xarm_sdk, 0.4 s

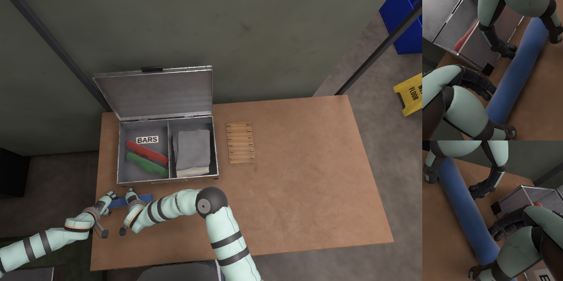R 431 156 870, 0 0 -100, 88 47 0, 50, tips 12 8 104, 17 71 105, 3 70 105. L 424 252 870, 0 0 -100, -94 33 0, 50, tips 12 -9 104, 18 -71 105, 3 -71 105. Base. Camera 296 -136 1891, 34 -3 -94, -9 -100 0
right.set_servo_cartesian([431.2, 156.1, 870.1, 179.8, 0.1, 118.3])
right.set_gripper_position(526)
right.move_thumb(12.1, 8.1, 104.4)
right.move_index(17.5, 70.8, 105.5)
right.move_middle(3.4, 70.3, 105.0)
left.set_servo_cartesian([423.9, 252.4, 870.3, 179.9, -0.1, -109.5])
left.set_gripper_position(522)
left.move_thumb(12.3, -8.7, 104.2)
left.move_index(17.8, -70.7, 105.0)
left.move_middle(3.1, -70.8, 104.9)
base.move(0.0, 0.0, 0.0)

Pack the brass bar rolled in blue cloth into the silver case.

right.set_servo_cartesian([431.0, 156.4, 859.6, 179.8, 0.0, 118.3])
right.set_gripper_position(530)
right.move_thumb(12.2, 7.8, 104.4)
right.move_index(17.4, 71.0, 105.5)
right.move_middle(3.4, 70.5, 105.1)
left.set_servo_cartesian([423.8, 252.3, 860.9, 179.9, 0.0, -109.5])
left.set_gripper_position(526)
left.move_thumb(12.4, -8.4, 104.2)
left.move_index(17.8, -70.9, 105.0)
left.move_middle(3.2, -71.0, 104.9)
